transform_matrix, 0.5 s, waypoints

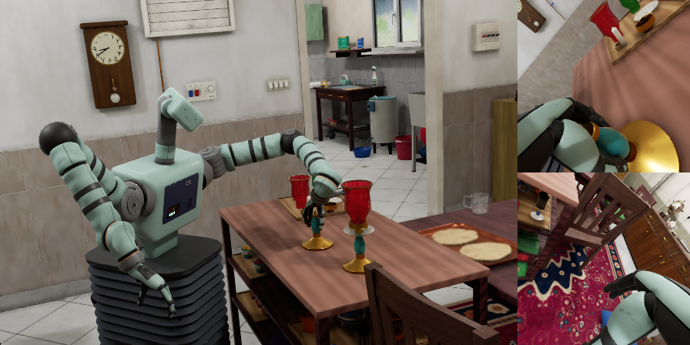R 353 -437 83, -9 2 -100, 100 1 -9, 81, tips 13 -10 103, 18 89 104, 3 90 105. L 495 248 73, 0 0 -100, 87 -49 0, 39, tips 13 -14 104, 17 -65 105, 4 -65 105. Base. Camera 1194 -1358 683, -48 85 -23, 88 47 -9
right matrix: -0.006 0.996 -0.094 0.353 1.000 0.008 0.016 -0.437 0.016 -0.093 -0.995 0.083; gripper: 0.081; thumb: 0.013 -0.010 0.103; index: 0.018 0.089 0.104; middle: 0.003 0.090 0.105
left matrix: 0.492 0.871 -0.002 0.495 0.871 -0.492 0.001 0.248 0.000 -0.002 -1.000 0.073; gripper: 0.039; thumb: 0.013 -0.014 0.104; index: 0.017 -0.065 0.105; middle: 0.004 -0.065 0.105
base: 0.000 0.000 0.000

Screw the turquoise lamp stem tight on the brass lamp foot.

right matrix: -0.006 0.996 -0.093 0.353 1.000 0.007 0.014 -0.436 0.015 -0.093 -0.996 0.084
left matrix: -0.348 0.937 -0.003 0.495 0.937 0.348 -0.002 0.250 -0.001 -0.004 -1.000 0.072
